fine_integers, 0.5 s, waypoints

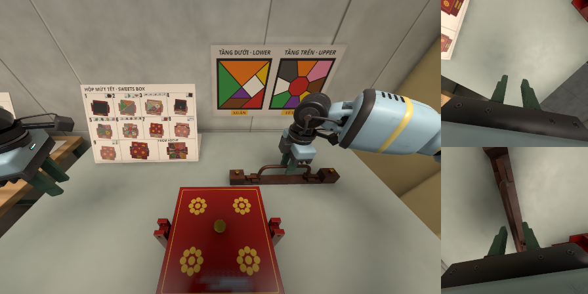R 546 -223 74, 0 0 -100, -100 -3 0, 32. L 417 377 163, 0 0 -100, -92 -38 0, 29. Base. Head 0 41. Camera 219 0 452, 75 0 -66, 0 -100 0
54622,-22256,7389,22484,-21925,8,3197,41709,37685,16273,-26115,17438,77,2925,0,0,0,9,7242

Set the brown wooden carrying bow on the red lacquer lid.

54624,-22257,7388,22488,-21929,4,0,41713,37703,16287,-26115,17437,79,2925,-19,2,0,16,7241
